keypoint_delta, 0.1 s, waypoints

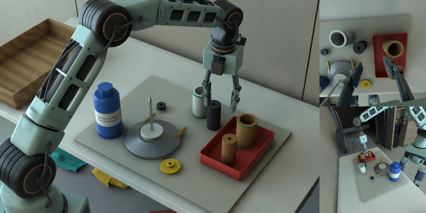R 136 959 1185, -1 100 -1, 91 1 -42, 64. Base. Camera 1116, -2 63 77, 100 4 0

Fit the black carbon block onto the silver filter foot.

R491510544499500498503500507 B500500500
